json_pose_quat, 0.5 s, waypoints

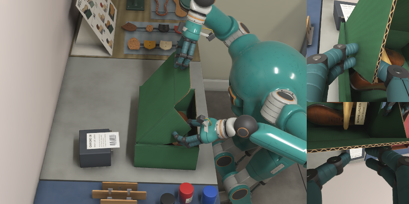R 459 130 349, 35 27 -90, 2 96 29, 21, tips 0 -19 145, 12 18 146, -12 19 147. L 485 290 175, 75 -46 -48, -39 -89 24, 0, tips 0 7 146, 12 -6 146, -12 -9 145. Base. Camera 833 1269 1231, -19 -72 -67, -98 21 5
{"right": {"position": [0.459, 0.130, 0.349], "rotation": [0.176, 0.038, 0.973, 0.144], "gripper": 0.021, "thumb": [0.000, -0.019, 0.145], "index": [0.012, 0.018, 0.146], "middle": [-0.012, 0.019, 0.147]}, "left": {"position": [0.485, 0.290, 0.175], "rotation": [0.205, 0.852, -0.116, 0.468], "gripper": 0.000, "thumb": [0.000, 0.007, 0.146], "index": [0.012, -0.006, 0.146], "middle": [-0.012, -0.009, 0.145]}, "base": [0.000, 0.000, 0.000]}

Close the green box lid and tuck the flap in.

{"right": {"position": [0.417, 0.170, 0.304], "rotation": [0.245, 0.040, 0.965, 0.083], "gripper": 0.023, "thumb": [0.000, -0.020, 0.145], "index": [0.012, 0.020, 0.147]}, "left": {"rotation": [0.208, 0.850, -0.116, 0.470], "thumb": [0.000, -0.019, 0.130], "index": [0.012, 0.011, 0.137], "middle": [-0.012, 0.007, 0.139]}}
